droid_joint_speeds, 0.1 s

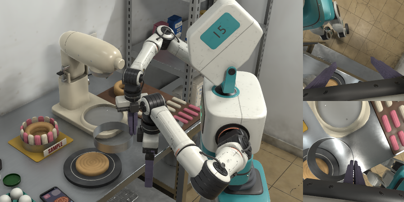R joints 116 25 -106 103 -68 82 -34, 414 -76 97, -1 -1 -100, -96 -29 1, 3. L joints 139 64 -107 122 -58 102 -122, 325 275 202, 0 0 -100, 0 100 0, 128. Torso joints 350. Camera 288 1427 1204, 3 -84 -54, -100 -6 3

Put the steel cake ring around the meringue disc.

[-0.27, -0.68, 0.10, -0.97, -0.06, 0.09, -0.69, 1.00, 0.00, 0.00, 0.00, 0.00, 0.00, 0.00, 0.00, 0.00, 0.000]
